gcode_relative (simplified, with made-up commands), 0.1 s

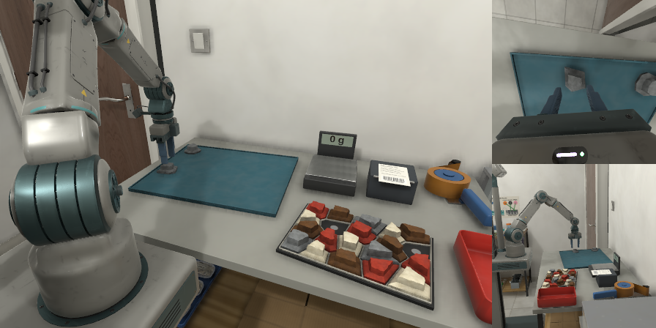R 552 201 64, 0 0 -100, 98 20 -1, 49. Base. Camera -179 -363 455, 84 33 -43, 36 -93 -1

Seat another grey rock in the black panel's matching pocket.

G91 G1 X0.4 Y1.1 Z-0.6 A-0.2 B-0.2 C0.4 S48.5
